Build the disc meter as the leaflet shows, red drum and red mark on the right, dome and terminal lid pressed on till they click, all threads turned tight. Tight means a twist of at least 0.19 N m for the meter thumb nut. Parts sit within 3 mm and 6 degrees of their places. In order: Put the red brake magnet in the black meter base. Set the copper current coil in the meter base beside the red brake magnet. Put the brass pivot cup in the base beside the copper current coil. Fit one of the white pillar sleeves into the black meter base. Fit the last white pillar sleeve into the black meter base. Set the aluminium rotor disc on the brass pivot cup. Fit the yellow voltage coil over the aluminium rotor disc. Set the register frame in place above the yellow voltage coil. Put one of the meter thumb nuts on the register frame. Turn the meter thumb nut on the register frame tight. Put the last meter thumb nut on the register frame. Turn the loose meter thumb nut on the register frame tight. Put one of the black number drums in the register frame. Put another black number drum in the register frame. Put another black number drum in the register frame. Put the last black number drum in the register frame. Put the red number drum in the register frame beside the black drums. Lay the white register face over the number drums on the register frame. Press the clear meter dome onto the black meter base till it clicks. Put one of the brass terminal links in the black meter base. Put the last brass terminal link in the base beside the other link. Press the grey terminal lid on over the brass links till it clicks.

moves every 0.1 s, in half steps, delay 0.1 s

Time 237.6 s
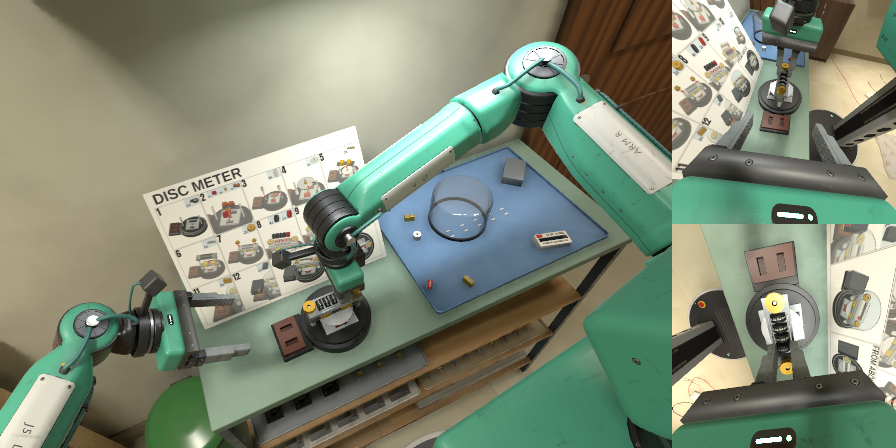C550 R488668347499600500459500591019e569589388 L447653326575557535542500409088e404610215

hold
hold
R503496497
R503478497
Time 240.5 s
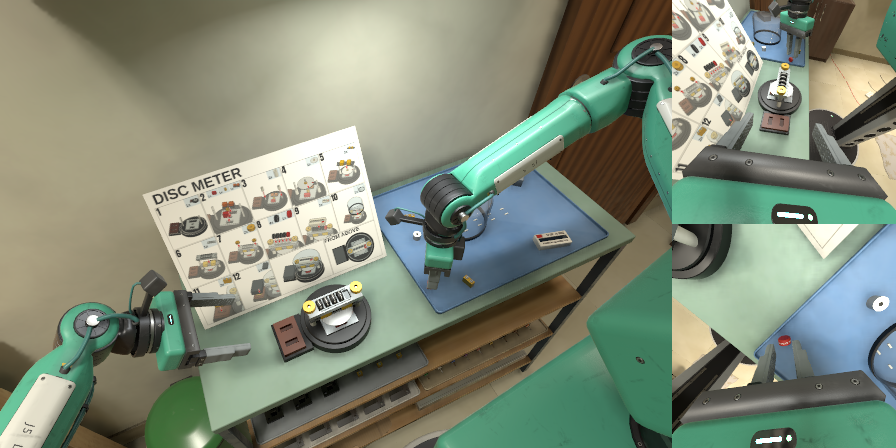C550 R534683362497600490520510597025e617595399 L447653326575557535542500409088e404610215

R502514499
R503506500
hold
hold
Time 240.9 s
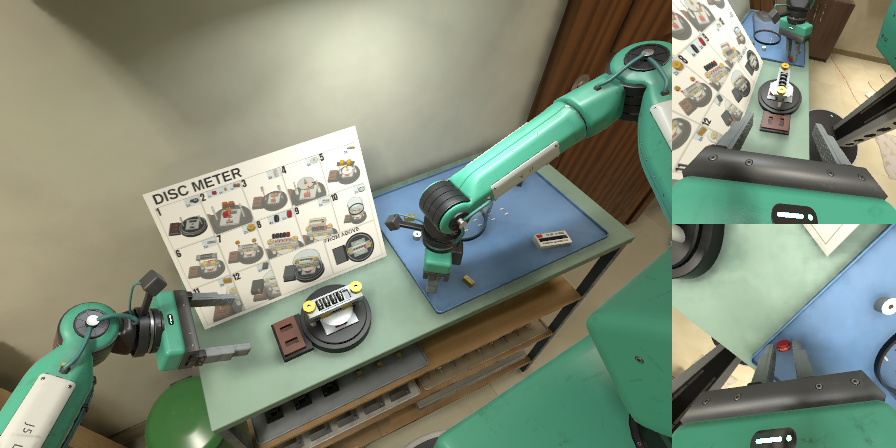C550 R534686362497600490520510597025e617597399 L447653326575557535542500409088e404610215

R502500499498502501495
hold
R503498497500500500495
R504498499
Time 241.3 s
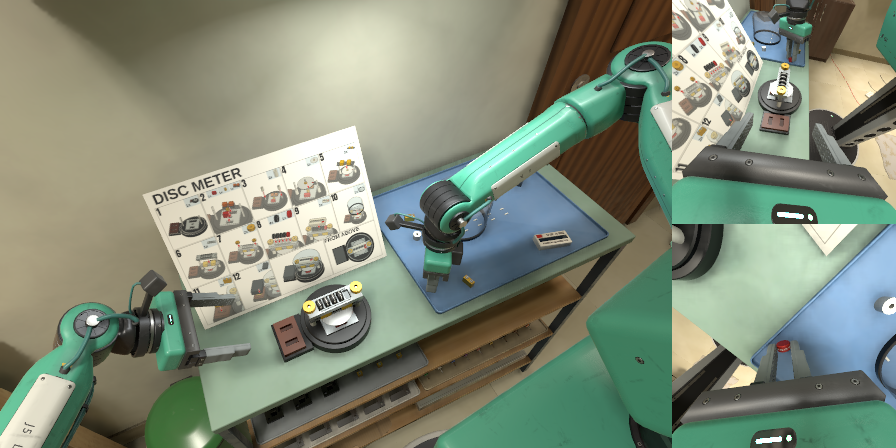C550 R534686362497599490521511597020e617597399 L447653326575557535542500409088e404610215

hold
hold
R502500499501500502495
hold
